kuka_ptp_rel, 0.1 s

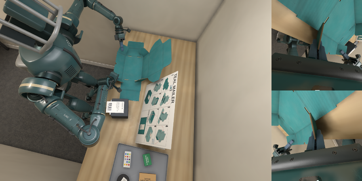R joints 87 37 -102 127 62 -46 128, 362 17 830, 20 58 -79, -40 -69 -60, 2. L joints 105 90 -119 116 118 -55 36, 374 301 827, 16 -59 -79, 34 -72 61, 2. Torso joints 289. Base. Camera 490 -429 1655, 2 40 -92, 100 5 4

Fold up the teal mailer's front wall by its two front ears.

R: PTP_REL {A1 -0.26, A2 1.05, A3 0.39, A4 -2.24, A5 7.46, A6 2.36, A7 -3.05}
R: GRIP(0.2)
L: PTP_REL {A1 -0.47, A2 -2.19, A3 0.10, A4 -3.41, A5 4.11, A6 -2.58, A7 1.90}
L: GRIP(0.3)
